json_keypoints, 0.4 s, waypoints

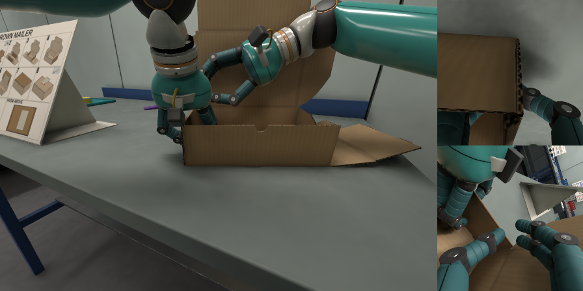R 578 52 117, 0 88 -47, 44 42 79, 13, tips 0 -15 145, 12 15 147, -12 15 146. L 526 81 23, 42 1 -91, -6 100 -1, 9, tips 0 11 142, 12 -15 145, -12 -14 145. Base. Head 4 22. Camera 196 6 152, 92 6 -38, 6 -100 0
{"right": {"points": [578.2, -53.9, 173.5, 570.4, 45.1, 104.2, 584.8, 59.1, 130.4], "thumb": [0.0, -15.1, 145.1], "index": [11.5, 14.9, 146.5], "middle": [-11.5, 15.1, 146.4]}, "left": {"points": [475.4, 79.4, 132.2, 524.8, 95.0, 23.0, 526.4, 66.3, 23.4], "thumb": [0.0, 11.1, 142.3], "index": [11.5, -15.2, 145.1], "middle": [-11.5, -14.3, 145.2]}, "base": [0.0, 0.0, 0.000], "head": [0.062, 0.387]}

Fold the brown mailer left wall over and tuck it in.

{"right": {"points": [581.8, 28.6, 176.3, 585.9, 120.4, 98.4, 587.3, 132.0, 114.7], "thumb": [0.0, -4.4, 141.0], "index": [11.5, 4.6, 143.5], "middle": [-11.5, 6.1, 143.3]}, "left": {"points": [476.0, 79.3, 129.5, 525.1, 91.0, 20.1, 526.2, 70.4, 20.4], "thumb": [0.0, -7.5, 132.6], "index": [11.5, 0.5, 138.8], "middle": [-11.5, 2.2, 138.3]}, "base": [0.1, 0.0, 0.000], "head": [0.060, 0.384]}
